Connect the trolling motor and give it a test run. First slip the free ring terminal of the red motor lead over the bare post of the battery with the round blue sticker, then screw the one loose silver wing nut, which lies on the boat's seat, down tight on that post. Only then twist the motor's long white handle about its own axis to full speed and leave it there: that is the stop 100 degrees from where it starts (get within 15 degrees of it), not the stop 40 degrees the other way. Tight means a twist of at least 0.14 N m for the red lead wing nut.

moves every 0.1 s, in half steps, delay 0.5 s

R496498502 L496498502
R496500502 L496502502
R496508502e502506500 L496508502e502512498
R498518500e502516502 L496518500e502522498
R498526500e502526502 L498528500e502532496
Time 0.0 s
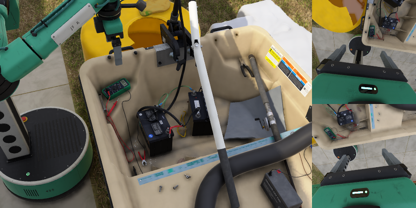C547 R470664458500600499531499405110e399643408 L446657592500600500531500405110e403615674

R498534502e502534502 L498536500e502540498
R496544502e502542500 L496546502e502548498
R496552502e500546500 L496552502e504552500
R496552500e500546500 L496554502e504552500
R496542500e500540500 L498542502e502544498
R496540502e502538500 L498540502e502544498
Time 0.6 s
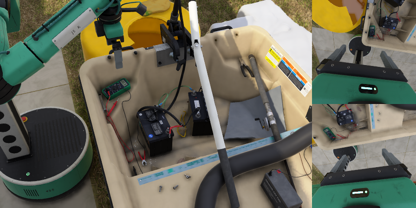C547 R470668458499600499531500405110e399647409 L446662592500600500531500405110e403619674

R496538502e502536502 L496538500e502544498
R498540502e502538500 L496540500e502544498
R498540500e502538500 L496542502e502544498
R496540500e502538500 L496542502e502544498
R496536502e502536500 L498538502e502542498
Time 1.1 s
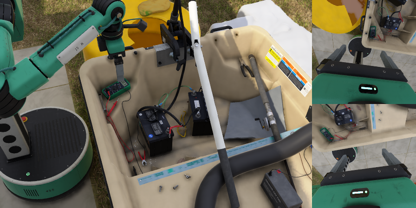C547 R470682458499600499531500405110e399660408 L446675592500600501531501405110e403632674

R496538502e502536500 L498538500e502542498
R496538502e502536500 L496538500e502542498
R498538500e502536500 L496540502e502542498
R498536500e502536502 L498536502e502542498
R496536502e502536502 L498538502e502542498
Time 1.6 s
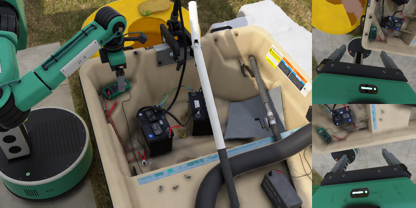C547 R470693458499600499531500405110e399671408 L446686592500600501531501405110e403643674

R496538502e502536500 L496538500e502542498
R498538502e502536500 L496538502e502542498
R498538500e502538500 L498538502e502542498
R496538500e502538500 L498538502e502542498
R496536502e502536500 L496538500e502540498
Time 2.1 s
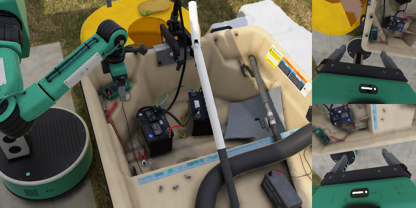C547 R470704458499600499531500405110e399682408 L446697592500600500531501405110e403654674

R496536502e502536502 L496538500e502542498
R498534502e502534502 L498536502e502540498
R498528500e502532502 L498530502e500536498
R498518500e504522502 L496520502e500528496
R496508502 L496510500
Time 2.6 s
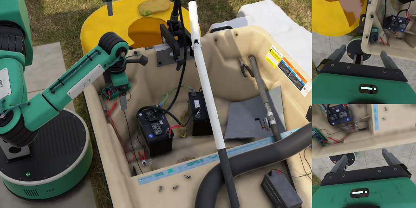C547 R470715458499600499531500405110e399693408 L446708592500600500531501405110e403665674

R496500502
hold
hold
L498500502
hold
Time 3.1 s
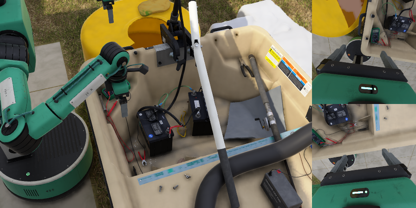C547 R470723458499600499531500405110e399702409 L446717592500600500531501405110e403674674

hold
R500500502
R502500502500498498500
R506500500498496498500
R508502500498494498500
R512504502498494498500
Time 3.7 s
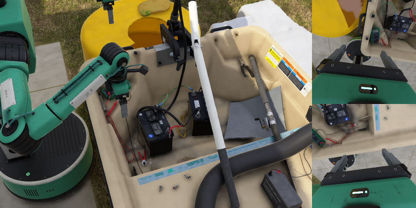C547 R470724459499600499531500405110e399702409 L446717592500600500531501405110e403675674

R516506503496492498500
R520506505496490498500
R522508505496488496500e516486507
R524512507496486496500e520492509
R528516509496486496500
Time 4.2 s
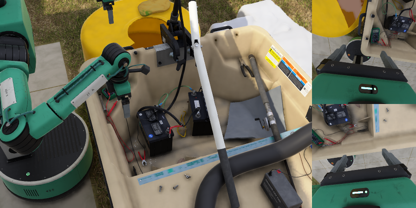C547 R472725458500600498534498406110e400701409 L446717592500600500531501405110e403675674

R532516511496484496500
R535518515496480496500e525484513
R535522519496478496500e531488517
R537528521496478496500e535494519
R539532525496478496500e535498519
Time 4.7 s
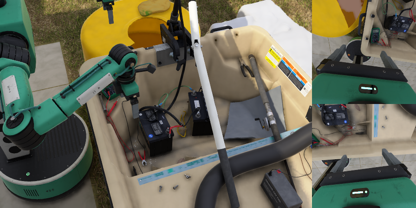C547 R479728460503600495544494411110e403698410 L446717592500600500531501405110e403675674

R539538527496476498500e537500521
R537542531496474498500e539504523
R537546535498474498500e541508524
R535550537500472498500e537514523
R534554539500472498500e539522525
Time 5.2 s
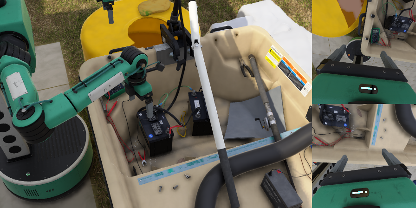C547 R489735464506599492560490421110e410694414 L446717592500600500531501405110e403675674

R530558541500472498500e535526523
R526562541502474500500e533526523
R522564541502474500500e535532525
R518566539502476500500e531534523
R514566540504476500500e527536521 Le502502500
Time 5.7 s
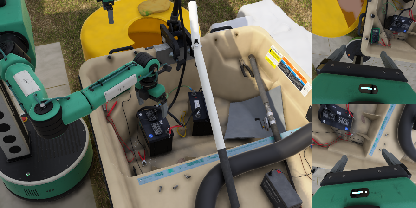C547 R499748472509599492578488438110e420696420 L446717592500600500531501405110e403675674

R509566538504478500500e523538521
R507562536506480500500e519542519
R503560532506482500500e517538517
R499558530504484500500e515536517
R499552528504484500500e511540516
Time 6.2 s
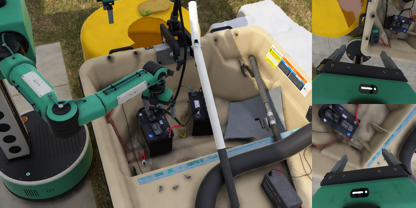C547 R506765483510599495590489458110e428704426 L446717592500600500531501405110e403674674

R497546524504486500500e509534514
R495542518504490502500e506530512
R495534516504492502500e506522510
R496526512502494500500e504518508
R496518510502494498500e504518508
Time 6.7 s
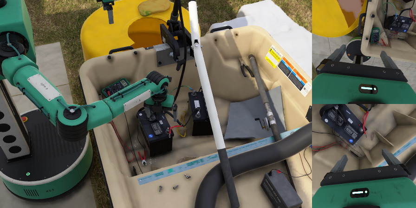C547 R508782492509600501596491474110e433714430 L446717592500600500531501405110e403675674

R496510508
R496504504500498500500
hold
R498498500
hold
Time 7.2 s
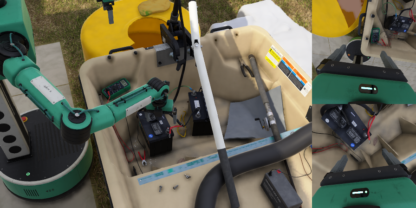C547 R507792496508600505598493483110e434720432 L446717592500600500531501405110e403675674

hold
hold
hold
R496494502
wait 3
R504508502500500500460
R510520504500500500460
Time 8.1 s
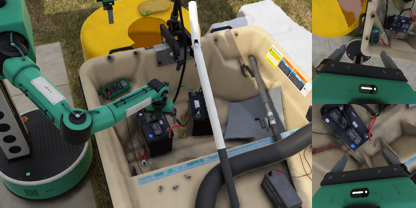C547 R507794497508600506598493484110e434722433 L446717592500600500531501405110e403675674

R516536505500500500460
R520546505500500500466
R522550505
R522546505
R516536505500500498497
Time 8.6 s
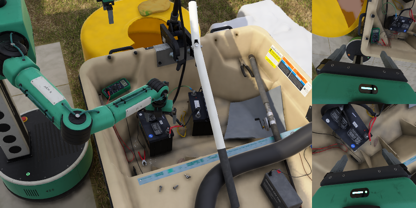C547 R507794497508600506598493484109e434722433 L446717592500600500531501405110e403675674

R510522506
R504510502
hold
hold
hold
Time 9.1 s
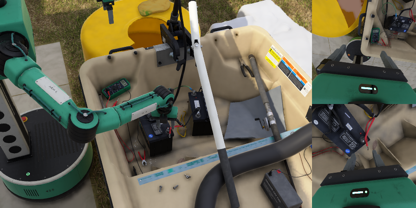C547 R513806498507600506599494484053e438728439 L446717592500600500531501405110e403675674

R502506506500500500487
R506518510500500500470
R508526512
R510528510
R506526508
